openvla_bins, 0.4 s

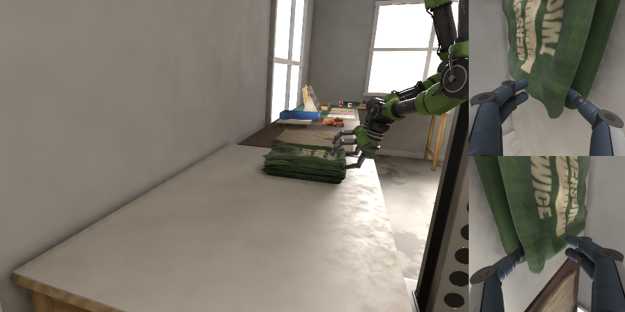R 487 -37 1399, -76 51 41, -57 -82 -3, 57, tips 0 -38 145, 12 37 146, -12 36 146. L 422 13 1215, -76 51 41, 57 82 3, 57, tips 0 38 145, 12 -37 147, -12 -37 147. Base. Camera 431, 2 -96 -27

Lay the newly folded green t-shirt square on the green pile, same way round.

140 126 123 128 128 128 116 128 128 128 128 128 128 128 128 128 140 126 124 128 128 128 115 128 128 128 128 128 128 128 128 128 128 128 128
